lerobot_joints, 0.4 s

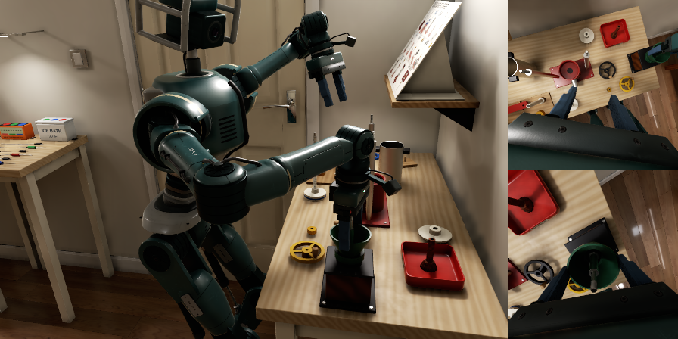R joints 86 54 -84 105 -92 92 -114, 451 -244 156, 0 1 -100, -25 -97 -1, 86. L joints 120 41 -83 116 -73 89 48, 395 102 368, 30 -17 -94, -49 -87 0, 60. Torso joints 408. Base. Camera 456 -1024 633, -24 89 -38, 97 24 -6
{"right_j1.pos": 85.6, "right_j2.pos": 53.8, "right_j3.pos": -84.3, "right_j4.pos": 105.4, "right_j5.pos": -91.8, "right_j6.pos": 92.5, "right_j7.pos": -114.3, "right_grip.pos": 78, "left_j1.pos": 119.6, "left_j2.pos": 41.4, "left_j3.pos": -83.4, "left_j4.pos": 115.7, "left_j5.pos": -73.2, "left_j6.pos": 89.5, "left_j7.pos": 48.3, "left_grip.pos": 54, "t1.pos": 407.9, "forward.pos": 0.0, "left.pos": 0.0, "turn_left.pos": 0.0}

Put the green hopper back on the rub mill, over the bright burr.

{"right_j1.pos": 85.5, "right_j2.pos": 53.7, "right_j3.pos": -84.3, "right_j4.pos": 105.4, "right_j5.pos": -91.9, "right_j6.pos": 92.3, "right_j7.pos": -114.2, "right_grip.pos": 87, "left_j1.pos": 119.6, "left_j2.pos": 41.4, "left_j3.pos": -83.4, "left_j4.pos": 115.7, "left_j5.pos": -73.2, "left_j6.pos": 89.5, "left_j7.pos": 48.2, "left_grip.pos": 54, "t1.pos": 407.8, "forward.pos": 0.1, "left.pos": 0.0, "turn_left.pos": 0.0}
